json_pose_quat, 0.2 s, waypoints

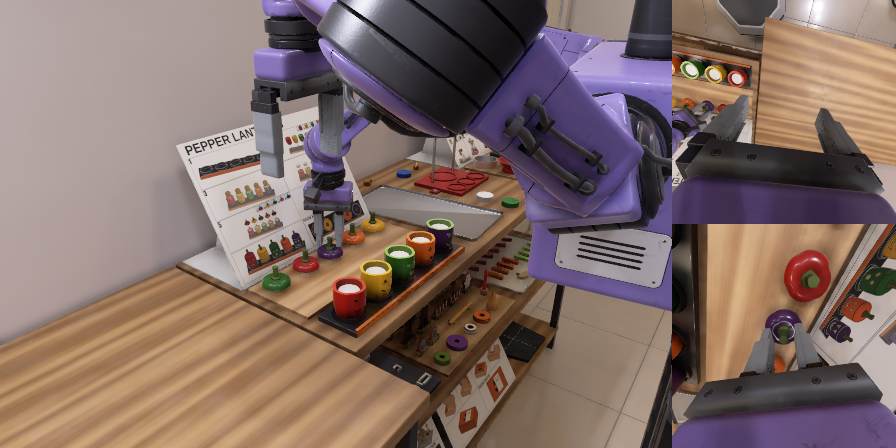R 568 -85 847, 0 0 -100, 92 39 0, 30. L 383 259 1153, 0 0 -100, 13 99 0, 94. Base. Camera 31 760 1341, 48 -77 -42, -86 -52 -2
{"right": {"position": [0.568, -0.085, 0.847], "rotation": [0.001, -0.553, -0.833, -0.001], "gripper": 0.030}, "left": {"position": [0.383, 0.259, 1.153], "rotation": [0.001, -0.066, -0.998, 0.002], "gripper": 0.094}, "base": [0.000, 0.000, 0.000]}

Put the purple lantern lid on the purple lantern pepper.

{"right": {"position": [0.568, -0.085, 0.846], "rotation": [0.000, -0.553, -0.833, -0.002]}}
